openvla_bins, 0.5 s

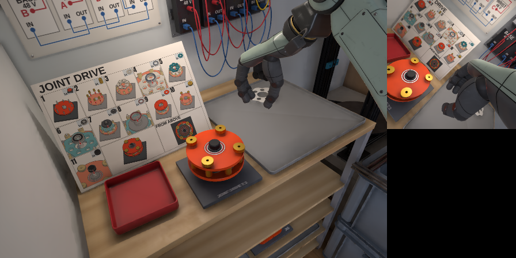R 155 -75 583, 12 78 62, -68 -39 62, 34, tips 20 29 148, 30 82 150, 8 83 150, -14 49 79. Base. Camera 504, -11 -78 -62

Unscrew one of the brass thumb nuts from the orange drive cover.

97 139 119 127 119 122 77 128 128 128 128 128 128 128 128 128 128 128 128 128 128 120
